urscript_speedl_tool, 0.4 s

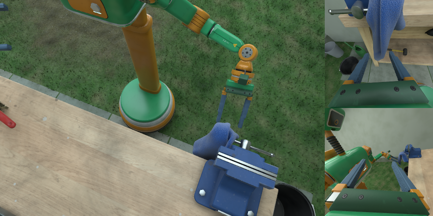R -388 359 360, 99 7 9, 5 40 -91, 80. L 186 698 236, -21 59 -78, -97 0 26, 62. Camera 1545, -5 92 39, 100 6 0

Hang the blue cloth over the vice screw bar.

speedl(in_tool([0.000, -0.001, 0.000, 0.00, 0.00, 0.00]), a=5) # right
rq_move(0) # right
speedl(in_tool([-0.003, -0.010, -0.206, -0.05, -0.15, 0.04]), a=5) # left
rq_move(1) # left
